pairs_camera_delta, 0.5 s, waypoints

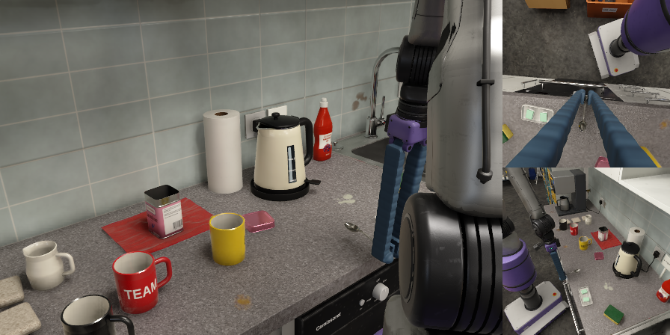R 301 176 975, -2 89 45, -81 25 -52, 7. Camera 1489, -3 -93 -38

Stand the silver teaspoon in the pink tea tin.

position x=-83 y=-66 z=+2 rotation rx=+6.2 ry=+16.9 rz=+16.3 grip=-7
